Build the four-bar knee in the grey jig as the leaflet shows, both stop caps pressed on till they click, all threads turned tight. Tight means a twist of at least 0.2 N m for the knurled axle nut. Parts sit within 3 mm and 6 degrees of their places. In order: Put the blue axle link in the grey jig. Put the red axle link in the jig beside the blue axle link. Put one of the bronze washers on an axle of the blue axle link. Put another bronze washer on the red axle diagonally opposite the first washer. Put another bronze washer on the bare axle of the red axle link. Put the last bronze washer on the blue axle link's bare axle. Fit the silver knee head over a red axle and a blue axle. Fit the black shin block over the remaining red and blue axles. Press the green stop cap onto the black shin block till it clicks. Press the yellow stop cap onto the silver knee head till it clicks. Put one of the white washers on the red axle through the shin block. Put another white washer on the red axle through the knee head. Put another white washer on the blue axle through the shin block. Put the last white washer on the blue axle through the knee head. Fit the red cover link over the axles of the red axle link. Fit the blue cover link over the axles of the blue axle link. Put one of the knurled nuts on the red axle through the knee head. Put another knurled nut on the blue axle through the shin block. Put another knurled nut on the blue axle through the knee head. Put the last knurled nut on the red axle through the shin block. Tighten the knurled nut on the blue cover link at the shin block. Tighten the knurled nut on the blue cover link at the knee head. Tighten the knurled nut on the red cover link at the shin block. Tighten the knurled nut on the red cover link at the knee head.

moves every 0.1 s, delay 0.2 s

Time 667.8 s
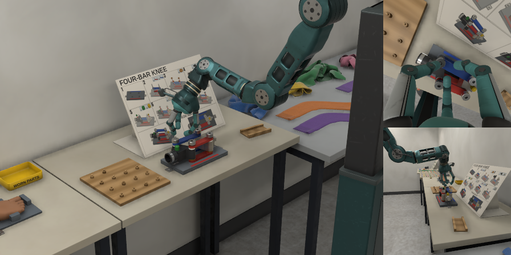C525 R490731741477596515567504574033t500475652i521512652m479512652e563681700

R506499504525459500500
R506499504526460498500
R506499504527461496500
R505499504528462493500
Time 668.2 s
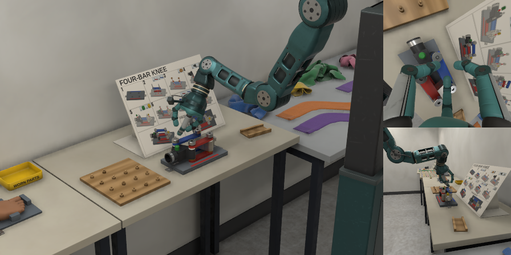C525 R492730743460588527513476596033t500475652i521512652m479512652e565682699

R505499504528463491500
R504498504527463488500
R505498504525463484500
R505498505524463482500
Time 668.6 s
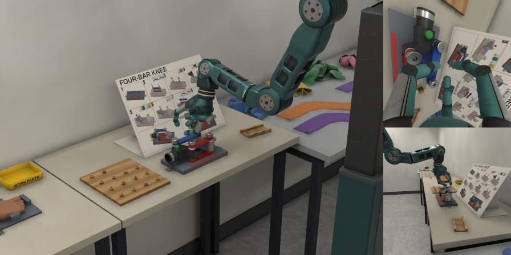C525 R495730745450579535460443571033t500475652i521512652m479512652e566684695

R505498505522463480500
R505499505519463478500
R504498505517463477500
R504499505514462476500
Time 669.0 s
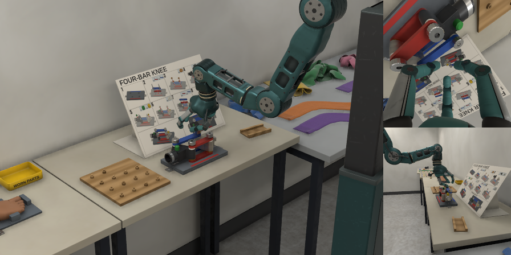C525 R497729747450579535420443516033t500475652i521512652m479512652e564684692

R504499505511461475500
R504499506508460475500
R505499506505459476500
R505499505501458478500
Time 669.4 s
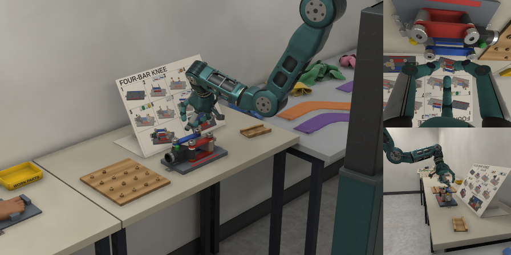C525 R499729749462588527413476458033t500475652i521512652m479512652e561683691

R504499505499458479500
R504500506496457481500
R505501505494456483500
R505501506492456486500
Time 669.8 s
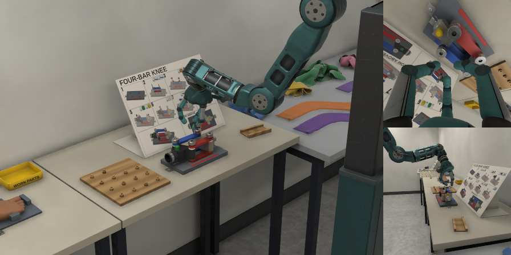C525 R501728751481597512450501413033t500475652i521512652m479512652e558681694

R505502505491456489500
R504502505492459493500
R504503504494464497500
R505507505497474499500
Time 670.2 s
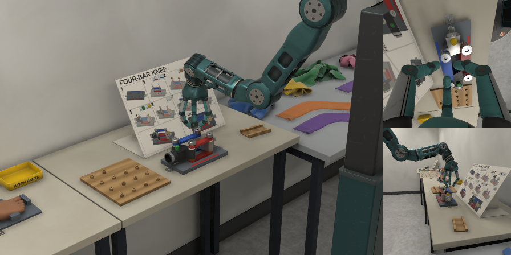C525 R503729753498600497504497400033t500475652i521512652m479512652e557679699

R506512505498483500500
R505517503499491500500
R502518501
R501511500
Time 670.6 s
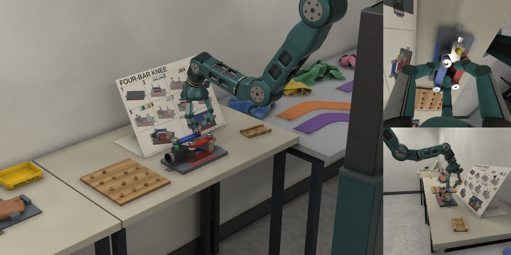C525 R506732755507599490550488414033t500475652i521512652m479512652e559679702

R500504500
hold
hold
R500499501500501501500t500502500i498499500m502499500
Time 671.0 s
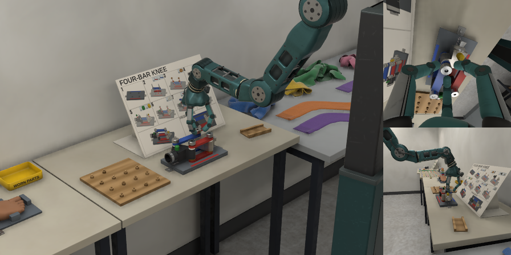C525 R506737755507599490553488416033t500475652i521512652m479512652e560679702

Rt500504500i496498500m504498500
R499500501500501500500t500504500m504497500
R499500500t500504500i496498500m504498500
R499500500500501500500t500503499i496498498m505497498
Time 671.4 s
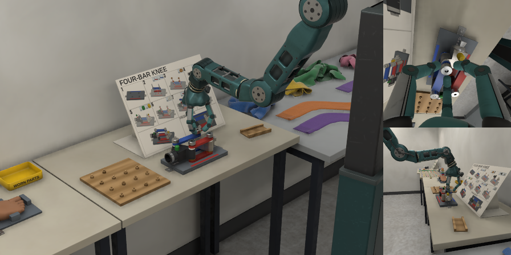C525 R506737756506599490552488415029t500477652i520511652m480512653e560679702

R500500500500503500500t500506497i492495496m509495495
R500500500500509500500t500506497i491495496m509495495
R500499500500516500500t500507497i490494495m510494495
R501499500500525500500
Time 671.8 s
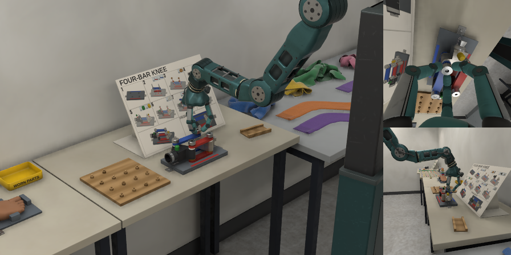C525 R506737756506599490550488414022t500480652i517510652m483510652e560679702

R501499500500532500500t500507497m510494495
R501499500500538500500
R500499500500541500500m511494494
R500499500500542500500t500508497i490494495
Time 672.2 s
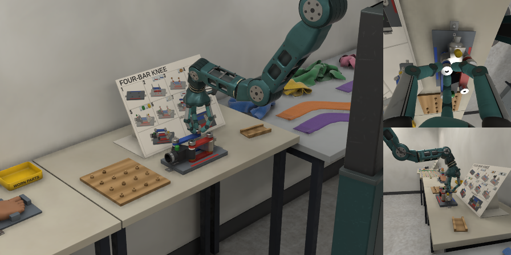C525 R506737755502599488519488402021t500481651i516509651m483510652e558678702

R501499500500542500500
R501499500500543500500t500508496m511493494
R500499500500543499500t500508496i489493494m512493494
R500499500500543500500
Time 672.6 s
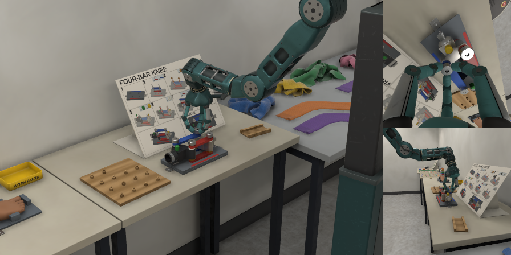C525 R506737755494599489459488410021t500481651i516509651m483510652e553675704

R500499499500542500500t500509496m512492493
R501499499499542500500t500510496i487492493m513492493
R500499500499542500500m514491493
R500499500500543500500
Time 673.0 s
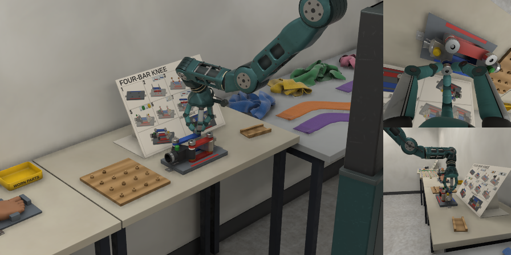C525 R506737755489599495414488451021t500481651i516509651m484509652e548669708

R500499499500543500500
R500499499500542500500
R500499500500542500500
R500499500500543500500
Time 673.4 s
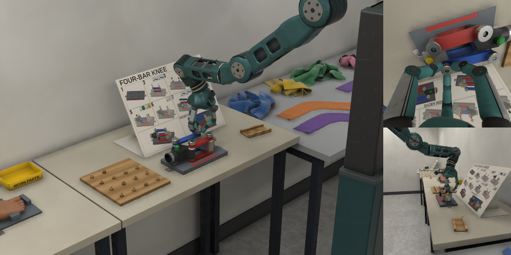C525 R506737755488599501401488503020t500481651i516509651m484509652e544663714

R500499500500543500500
R500499500500542501500
R500499500500542501500
R500499500500543500500
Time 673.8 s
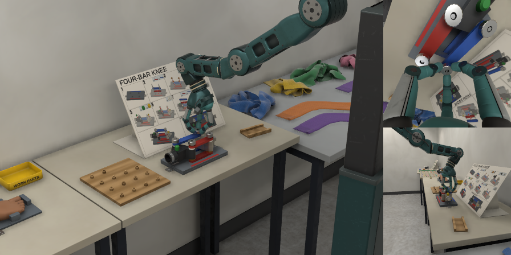C525 R506737755491599509426488566020t500481651i516509651m484509652e544659718

R499499500500543500500
R499500500500542500500
R500500500500542501500
R500499500500543501500
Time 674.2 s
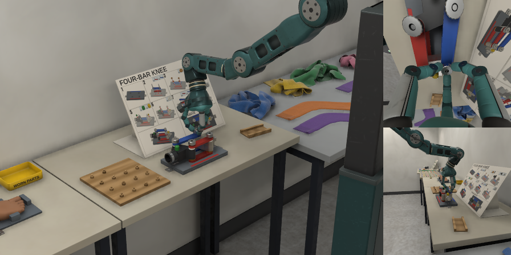C525 R506737755497599512472488595020t500481651i516509651m484509652e548662719

R500499500500543500500
R500500500500542500500
R500500500500543500500
R500499500500543500500
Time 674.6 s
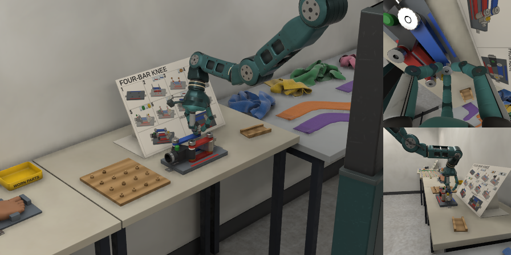C525 R506737755505599511540488591020t500481651i516509651m484509652e553668716

R500499500500542500500
R500499501501542500500
R500499501501542500500
R500499500501543500500
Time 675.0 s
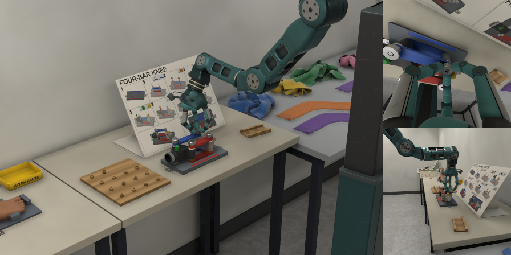C525 R506737755511599506585488550020t500481651i516509651m484509652e558674711

R500499500500542500500
R500499501500540500500
R500499500500536500500
R500499500501529500500t500510495i487492493m514491492
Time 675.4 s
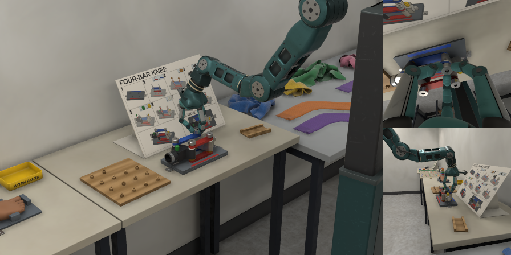C525 R506737755512599499599488491020t500481651i516509651m484509652e561678706

R500499500501521500500
R500499500500511500500
R500499500500504500500
hold
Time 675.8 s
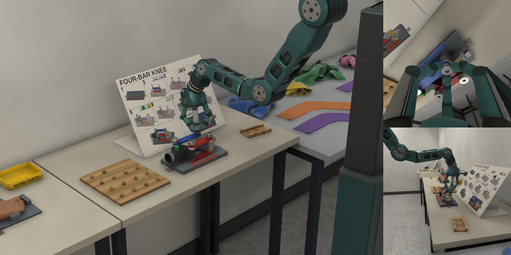C525 R506737756510599494586488450020t500481651i516509651m484509652e561679703

hold
R500499500500499500500t500508497i490494495m510493494
Rt500503499i497498498m504498498
R500499500500499500500t500499500i501500500m499500500
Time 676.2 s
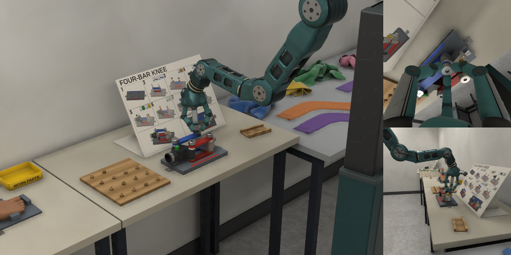C525 R506737756510599494584488447020t500481651i516509651m484509652e561679703

R500499500500497500500t500499500
R500499499500490500500t500498500i501501500m499501500
R500499499500482500500t500498500i502501500m498501500
R501499499500472500500t500498500
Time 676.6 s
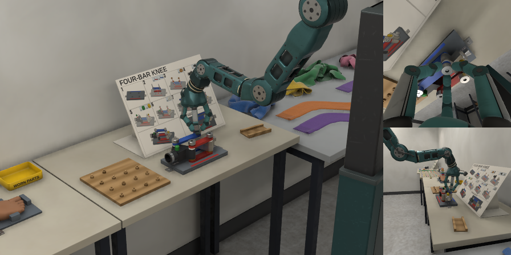C525 R506737756510599494585488449024t500480652i518510652m482510652e561679703

R501500499500463500500i502501500m498501500
R500500500500455500500t500498500i502501500m498501500
R500500500500451500500m498501500
R500500500500449500500t500498500i502501500
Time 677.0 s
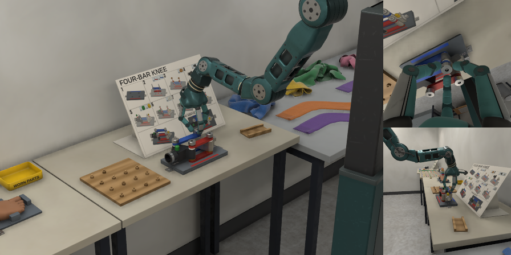C525 R506737755512599499598488485028t500477652i519511652m480511652e561678705

R500500500500449500500
R500500499499449500500
R500500499500449500500i500500501
R500499500500449500500t500500501
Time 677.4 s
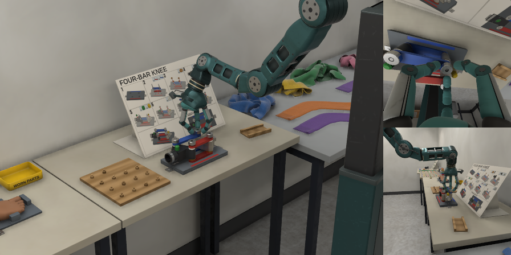C525 R506737755510599507583488555033t500475652i521512652m479512652e558674711

R500499500500449499500
R501500500500449499500
R501500500500450500500
R500500500500449500500
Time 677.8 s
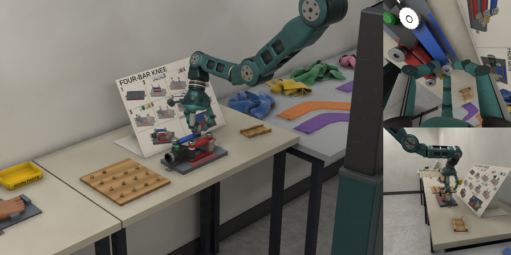C525 R506737755503599512523487597033t500475653i522513653m479512652e552667717

R500499500500449500500
R500499500500449500500
R500500500500449500500
R500500500500449499500
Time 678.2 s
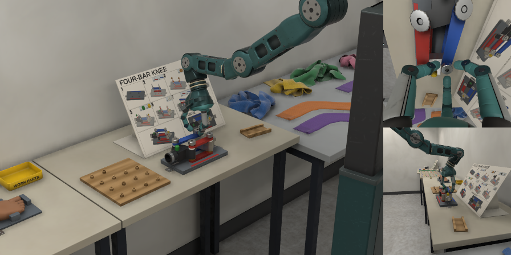C525 R506737756494599511451487586033t500475653i522512653m479512652e546661719

R500500500500449499500
R500500500500449500500
R500500500500449500500
R500500500500449500500
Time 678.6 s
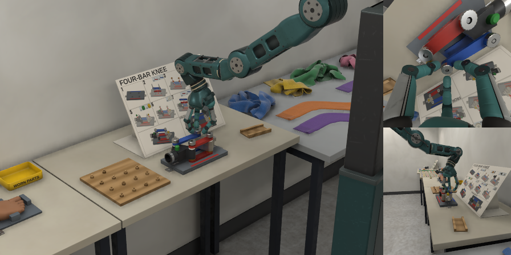C525 R506737756488599504405488530033t500475653i522512653m479512652e544661716

R500500501501449500500
R500500500501449500500
R500500500500449500500
R500500500500449500500
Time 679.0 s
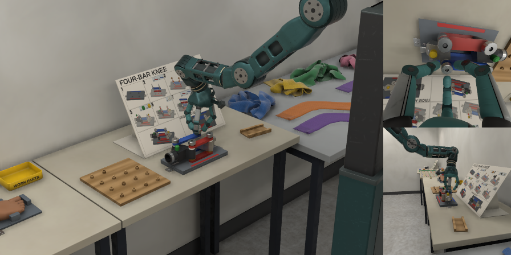C525 R506737756488599495410487458033t500475653i522512653m479512652e547668709

R500501500500449500500
R500501500500449500500
R500500500501450500500
R500500500501453500500
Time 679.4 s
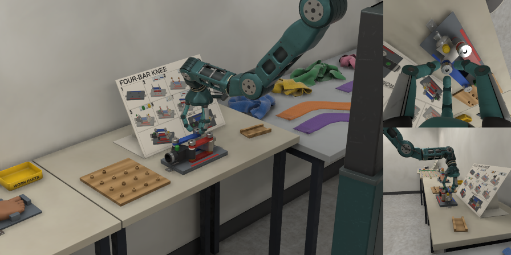C525 R506737755495599488463487408033t500475653i522512653m479512652e553675704

R500500500500457500500
R500501500500465500500
R500501500500474501500
R500501500500486500500
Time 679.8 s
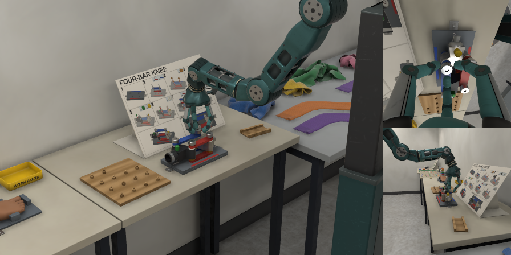C525 R506737755504599488530488406033t500475653i522512653m479512652e558679702

hold
R500500500
hold
hold
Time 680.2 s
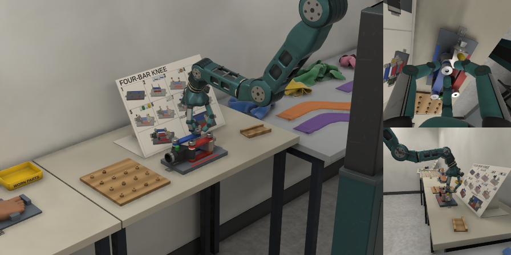C525 R506737756507599490552488416033t500475653i522512653m479512652e560679702

hold
hold
R500501500
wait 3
Rt500506500i495497500m504498500
hold
R500500500500501500500m504498500
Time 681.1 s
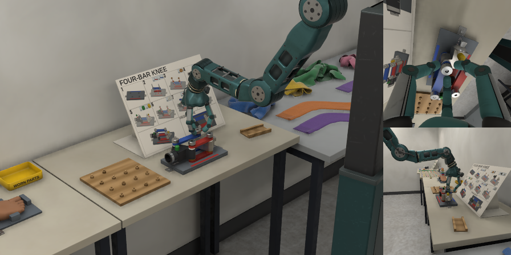C525 R506737756507599490552488416033t500475653i522512653m479512652e560679702

Rt500503498i496498498m503498498
R500500499500502500500t500506497i493496496m507496497
R500500499500503500500t500507496i492495495m508496496
R500499500500508500500t500508497i490494495m509495496
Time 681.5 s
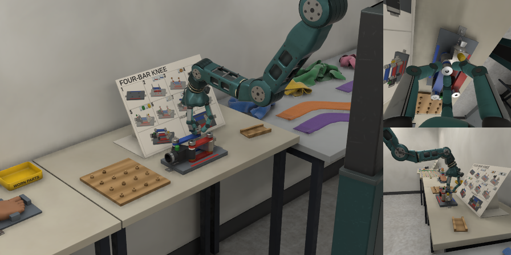C525 R506737756506599490551488415024t500480653i517510653m482510652e560679702

R500499500500516500500t500511496i487493494m512493494
R501499500500525500500t500512495i486492493m514492493
R501499500500532500500t500511495m513492493
R501499500500538500500t500510496i488493494m512493494
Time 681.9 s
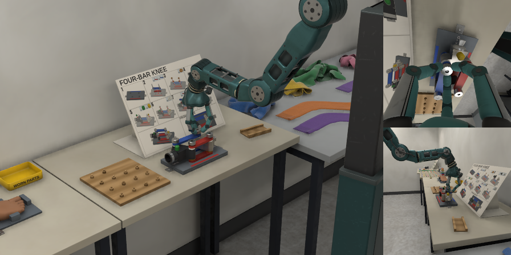C525 R506738756505599489544488411021t500481652i516509652m483510652e559679702

R501499500500541500500t500509496i489494494m510494495
R500499499500542500500t500508496i490494495
R500499499500542500500i491494495m509494495
R500499500500543500500t500507497m508495496
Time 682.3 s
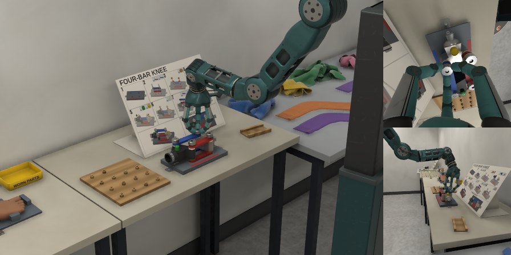C525 R506738756498599488489488401021t500482652i516509652m483510652e556677703

R500499500500543500500t500508496m509494495
R500499499500542500500t500509496i490494495m510494495
R500499499500542500500
R500499500499543500500i489493494m511493494
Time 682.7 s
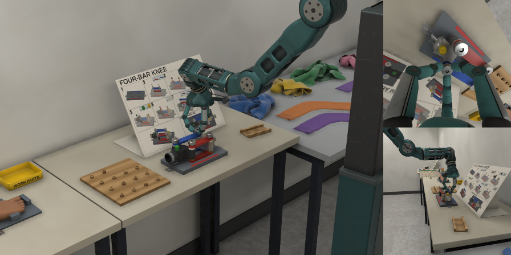C525 R506738755491599491433488427021t500481652i516509652m483510652e550672706

R500499500499543500500m511493494
R500499499500542500500
R500499499500542500500
R500498500500542500500
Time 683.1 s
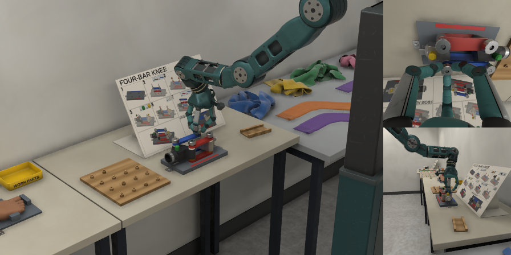C525 R506738755488599497403487480021t500481652i516509652m484509651e546666711

R500498500500543500500t500510496i489493494m511493494
R500499499500543500500i489493494m511493494
R500499500500543500500i489493494m511493494
R500499500500542500500t500509496i489493494m511493494
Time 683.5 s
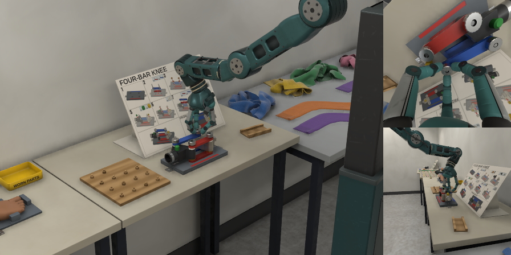C525 R506738755489599505409488540021t500481652i516509652m484510652e544661716

R499499500500542501500
R499499500500543501500i490493495m510493495
R500498500500543500500
R500498500500542500500t500508496i490493495m510494495
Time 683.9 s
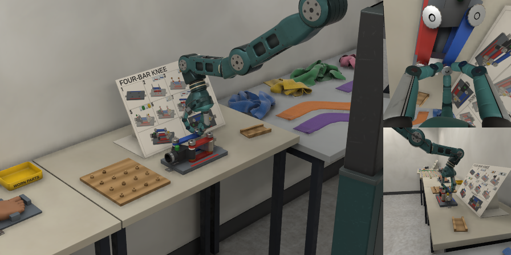C525 R506738755494599511450488586021t500481652i516509652m483510652e545660719

R500499500500542501500i490493495m509494495
R499499500500543501500t500508497i491494495m509494495
R500499500500543500500i491494495m509494495
R500499500500543500500i490493495m510493495
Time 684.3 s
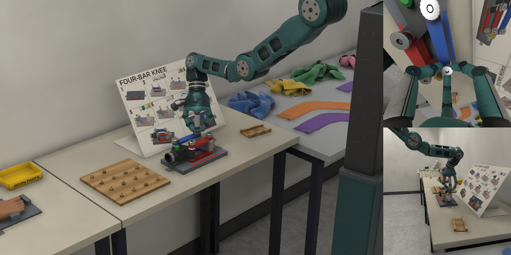C525 R506738755501599512509488599021t500481652i516509652m483510652e551665718

R500499500500542500500
R500499500500542500500t500507496i491494495m508494495
R500499500500543500500t500507497i492494496m508494496
R500499501501543500500t500506497i493495496m507495496
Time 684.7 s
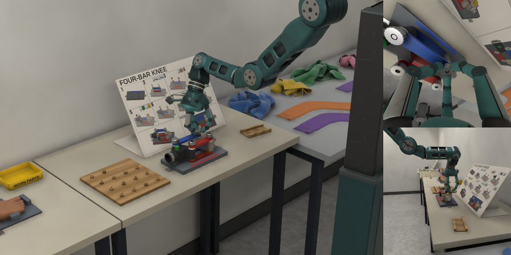C525 R506738755507599510560488579021t500481652i516509652m483510652e556671714

R500499500501542500500t500507497i492494496m508494496
R500499500500542500500i491494495m509494495
R501499500500542500500t500508497i491493495m509493495
R500498500500540500500i491493495m509493495
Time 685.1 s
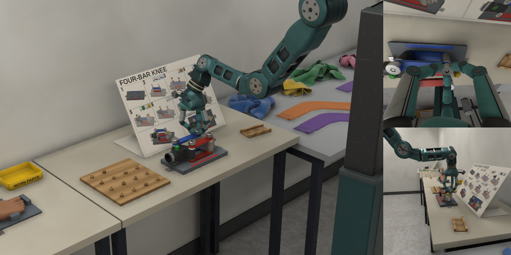C525 R506738755512599503597488522021t500481652i516509652m483510652e560676708

R500499500500536500500
R500499500501529500500i491494495m509493495
R500498500501521500500t500507497i492494496m508494496
R500498500500512500500i492494496m508494496
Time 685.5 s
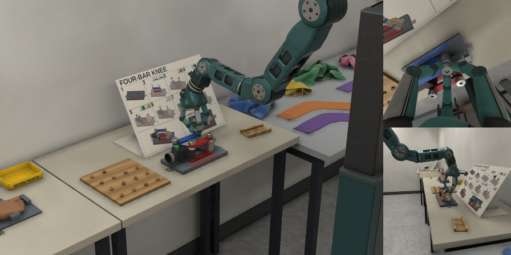C525 R506738756511599495593488465021t500481652i516509652m483510652e561679704

Ri493494496m507494496
Rt500506497i493494496m507494496
Ri493494496m507494496
Ri493495496m507494496
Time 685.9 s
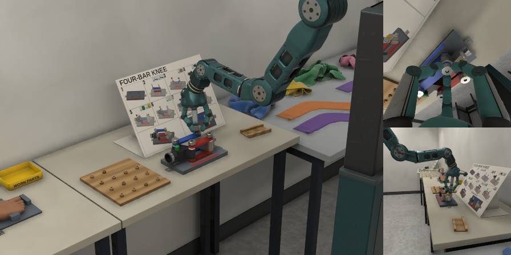C525 R506738756510599493584488447021t500481652i516509652m483510652e561679703

Ri493494496m507494496
Rt500507497i492494496m508494496
R500497499t500508497i491493495m509493495
Ri491493495m509493495
Ri491493495m509493495
Rt500507497i492494496m508494496
Ri493494496m507494496
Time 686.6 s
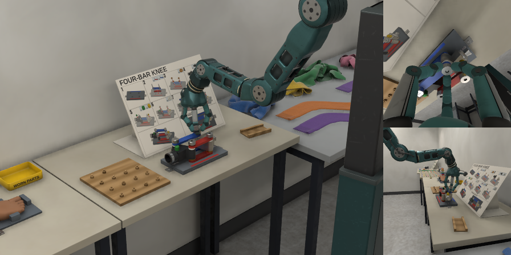C525 R506737755510599494584488447021t500481652i516509652m483510652e561679703

Rt500503499i496497498m504497498
R500498500500499500500t500501500i499500500m501500500
Rt500499500i501500500m499500500
R500499500500499500500t500499500i501501500m498501500
R501499500500494500500t500498499i501501499
R501499499500487500500t500497500i502501500m497501500
